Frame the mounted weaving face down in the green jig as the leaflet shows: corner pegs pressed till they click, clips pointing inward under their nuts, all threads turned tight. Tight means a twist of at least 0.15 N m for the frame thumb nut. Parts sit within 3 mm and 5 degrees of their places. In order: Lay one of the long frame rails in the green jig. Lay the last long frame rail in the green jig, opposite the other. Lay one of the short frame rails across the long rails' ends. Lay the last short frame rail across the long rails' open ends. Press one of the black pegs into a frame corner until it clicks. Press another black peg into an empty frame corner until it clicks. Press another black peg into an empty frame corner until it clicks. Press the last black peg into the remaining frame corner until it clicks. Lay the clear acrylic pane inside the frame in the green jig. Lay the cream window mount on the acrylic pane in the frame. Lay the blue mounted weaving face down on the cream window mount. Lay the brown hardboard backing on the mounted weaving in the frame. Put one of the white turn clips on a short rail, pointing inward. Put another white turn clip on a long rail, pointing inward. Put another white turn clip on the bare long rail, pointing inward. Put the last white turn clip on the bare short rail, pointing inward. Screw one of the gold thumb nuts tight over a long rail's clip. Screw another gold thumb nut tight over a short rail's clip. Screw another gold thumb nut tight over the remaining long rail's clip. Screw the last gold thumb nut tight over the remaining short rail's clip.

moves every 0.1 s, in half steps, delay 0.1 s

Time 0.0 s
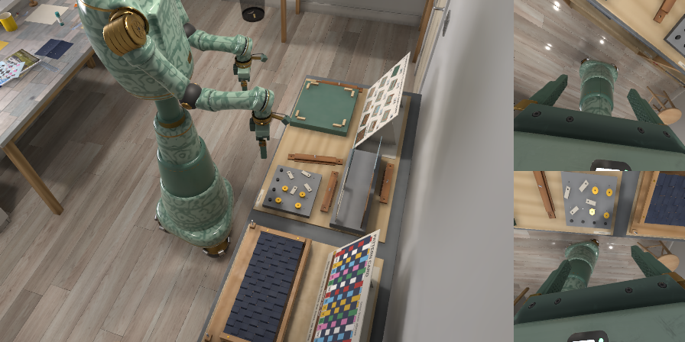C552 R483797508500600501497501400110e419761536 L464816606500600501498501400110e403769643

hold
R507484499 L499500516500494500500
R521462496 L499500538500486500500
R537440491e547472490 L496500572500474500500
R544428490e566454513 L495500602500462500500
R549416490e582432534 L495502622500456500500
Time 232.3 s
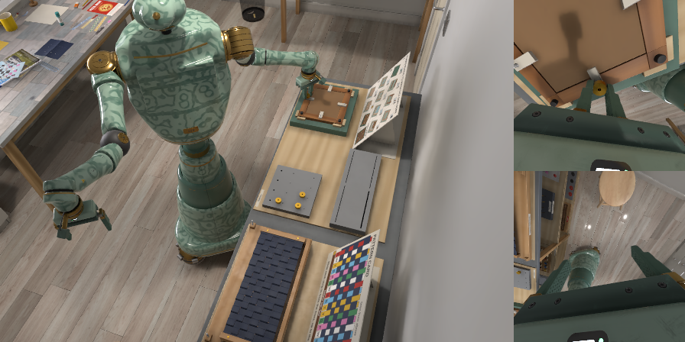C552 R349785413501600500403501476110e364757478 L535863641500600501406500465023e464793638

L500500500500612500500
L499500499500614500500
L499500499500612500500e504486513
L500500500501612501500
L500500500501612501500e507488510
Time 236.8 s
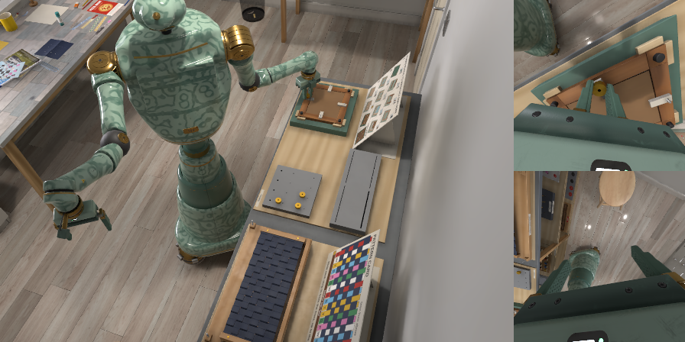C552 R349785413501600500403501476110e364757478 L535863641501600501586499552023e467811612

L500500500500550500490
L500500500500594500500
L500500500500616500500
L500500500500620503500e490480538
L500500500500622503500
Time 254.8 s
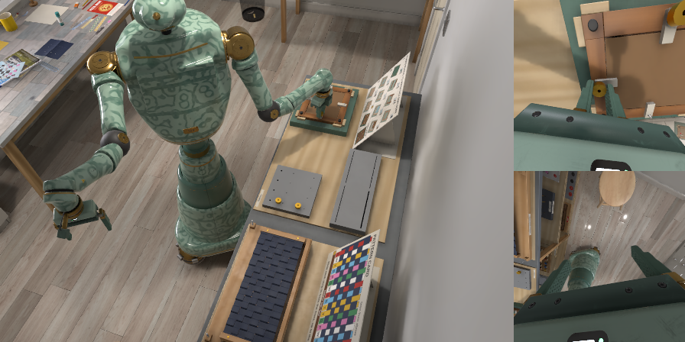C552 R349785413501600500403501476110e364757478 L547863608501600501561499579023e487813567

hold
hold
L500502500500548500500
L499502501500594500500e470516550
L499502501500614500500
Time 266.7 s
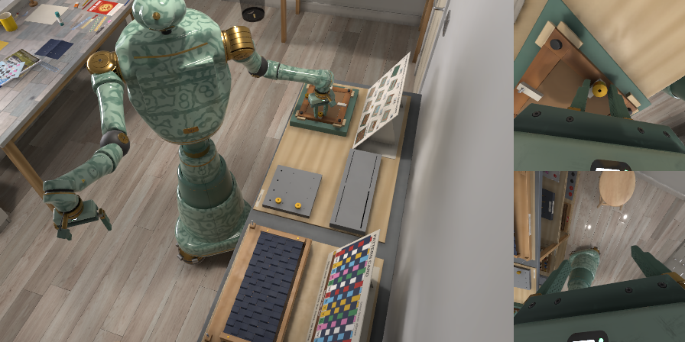C552 R349785413501600500403501476110e364757478 L548864608501600501410501457034e476804623

L500500500500378500500
L500500500500378500500
L500500500501380501500e496526448
L501500499501380501500
L499500499503378500500
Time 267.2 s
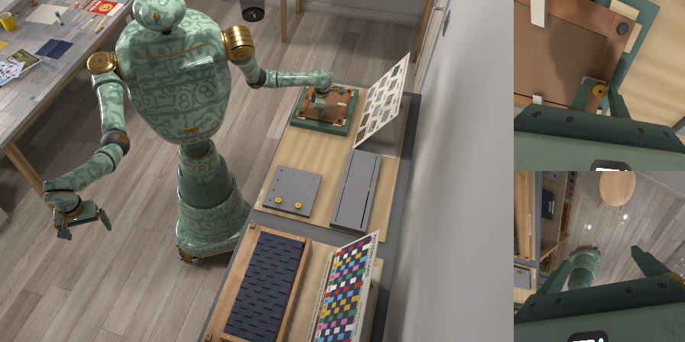C552 R349785413501600500403501476110e364757478 L548864608500600500499500400034e475811610

L500500500501382499500
L500498500501380499500
L500500500500380500500
L500500500500380500500
L500500500501380499500
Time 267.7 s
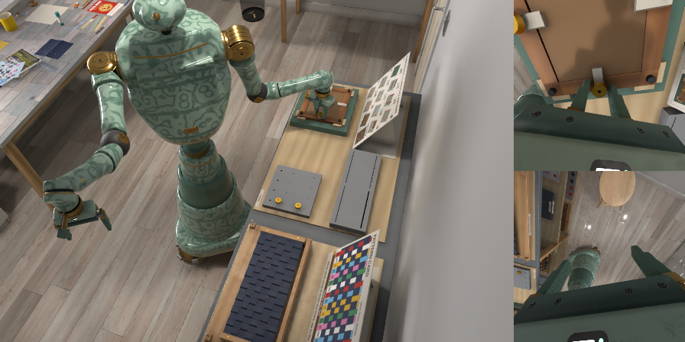C552 R349785413501600500403501476110e364757478 L548864609500600500589500454034e477816593

L501498499503382500500
L501498499503380500500
L501498499500400500500
L500498500501424499482
L501498501503458500500
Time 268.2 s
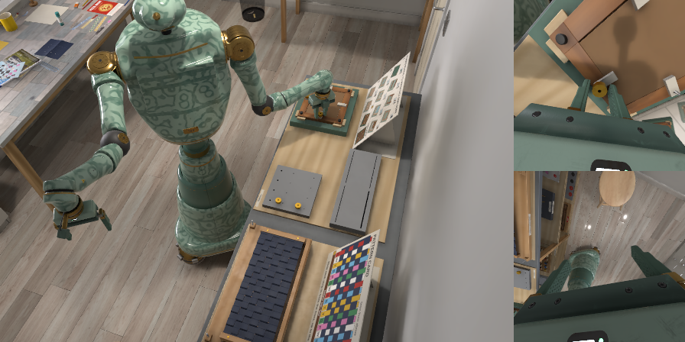C552 R349785413501600500403501476110e364757478 L548864608500600500587500550034e482815575

hold
L500500500500498500500
L500500503500504500500
L500500503500540500500e487506527
L500500503500586500490
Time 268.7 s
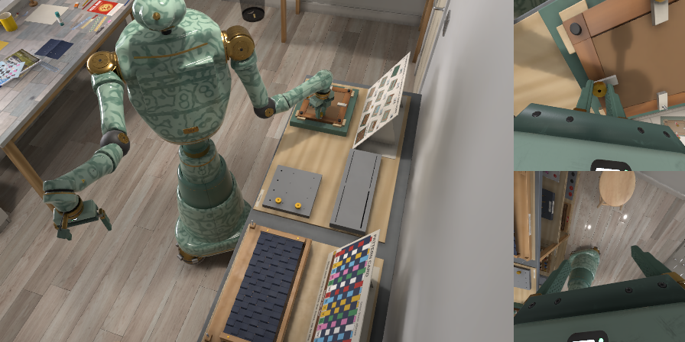C552 R349785413501600500403501476110e364757478 L548864608500600501582499558023e482815576

L500500503500614500500e472506568
L500500503500620500500
L499500501500622500500
L499500501500622500500e480492579
L500500503500622500500
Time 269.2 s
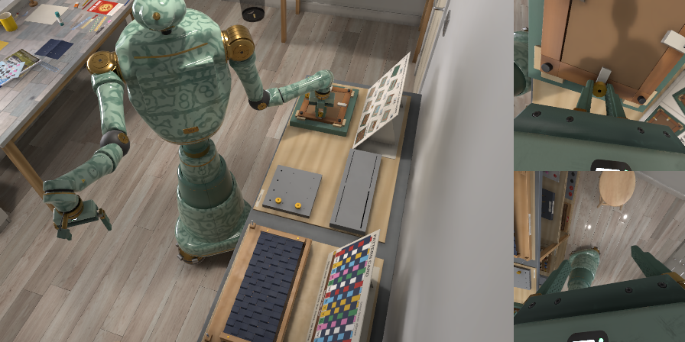C552 R349785413501600500403501476110e364757478 L548864608501600501592500460023e476816594

L500500503499622501500
L500500503501620501500
L500500503501620501500
L500500503501624501500
L500500503501622501500
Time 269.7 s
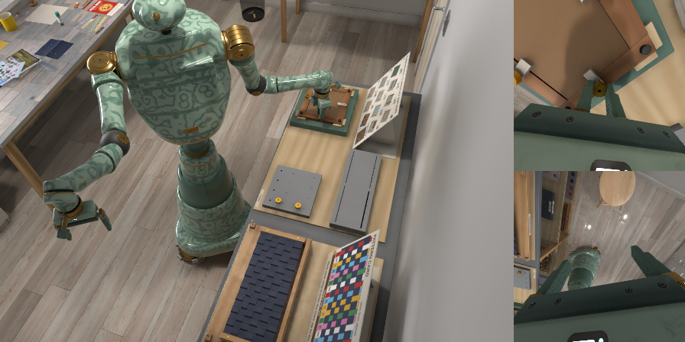C552 R349785413501600500403501476110e364757478 L548864608501600500506500400023e474810612

L500500503501622501500e507474549
L500500503501622501500
L500500503501620501500e509474540
L499500501501620501500
L499500501501622501500e511474534
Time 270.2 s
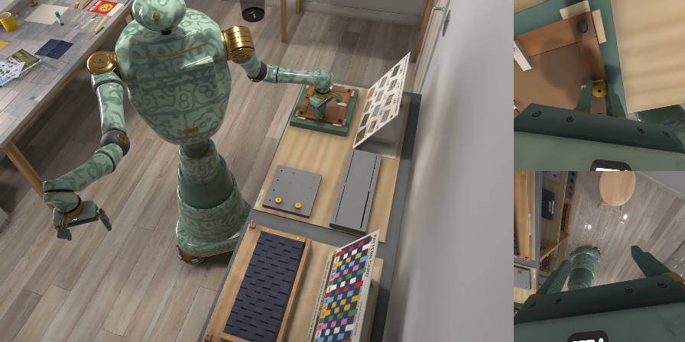C552 R349785413501600500403501476110e364757478 L548864608501600501414501450023e477803624

L499500501500620503500
L499500501500620503500e513476530
L499500501501620501500
L499500501501620501500e511476523
L499500501500622503500
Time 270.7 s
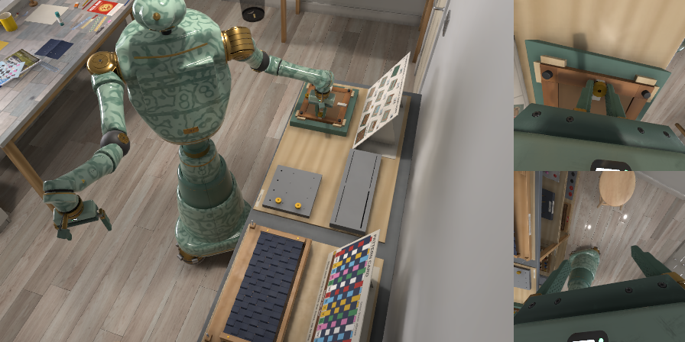C552 R349785413501600500403501476110e364757478 L548864608501600501416500554023e480797632

L497500503501620501500e511476520
L497500503501618501500
L497500503501600501500
L497500503500576500500e507488510
L499500504501544501500
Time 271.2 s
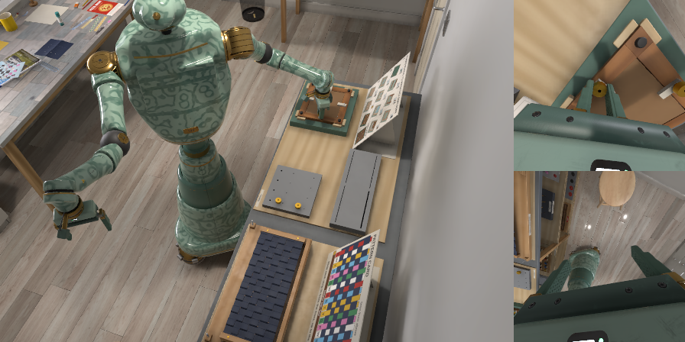C552 R349785413501600500403501476110e364757478 L548864608501600500500500600023e483791636

L499500504501518501500
hold
hold
L499500501500500500500
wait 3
L499500501500498500511
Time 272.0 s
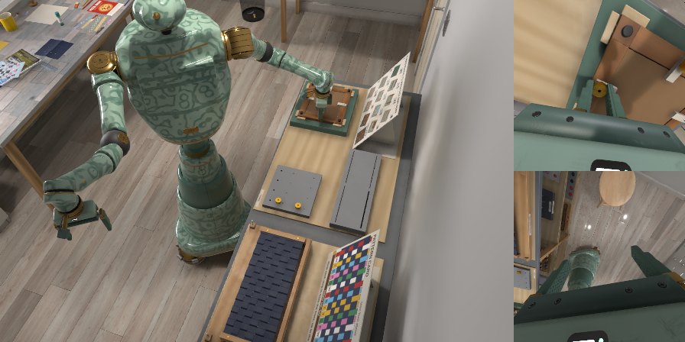C552 R349785413501600500403501476110e364757478 L548864608501600500514500599023e483791636

hold
L500500503
hold
L500500500500490500500
L500498500500448500500
